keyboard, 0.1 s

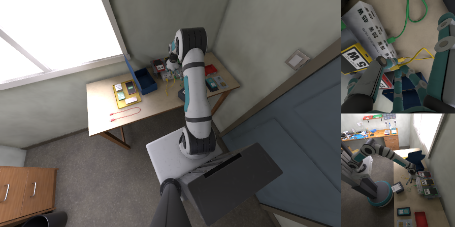R 9 724 784, -7 98 17, -84 3 -54, 12, tips 0 -15 147, 109 -35 132, 7 11 146, -9 11 147, -110 -36 131. Base. Camera 1692, 0 89 46, 100 0 0

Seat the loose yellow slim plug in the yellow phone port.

> d3 f2 w5 l1 x3
